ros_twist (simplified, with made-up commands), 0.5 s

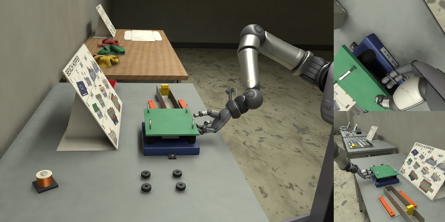R 586 -145 78, 95 -28 8, 8 -2 -100, 22, tips 12 22 105, 20 56 105, 5 57 105, -8 34 55. Base. Camera 1077 740 522, -37 -85 -38, -92 38 4

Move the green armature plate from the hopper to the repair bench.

twist: {linear: {x: 0.048, y: -0.014, z: 0.000}, angular: {x: 0.00, y: 0.00, z: 0.00}}
gripper: {position: 0.022}
thumb: {thumb_x: 0.000, thumb_y: 0.000, thumb_z: 0.000}
index: {index_x: 0.000, index_y: 0.000, index_z: 0.000}
middle: {middle_x: 0.000, middle_y: 0.000, middle_z: 0.000}
ring: {ring_x: 0.000, ring_y: 0.000, ring_z: 0.000}
cmd_vel: {linear: {x: 0.000, y: 0.000}, angular: {z: 0.000}}
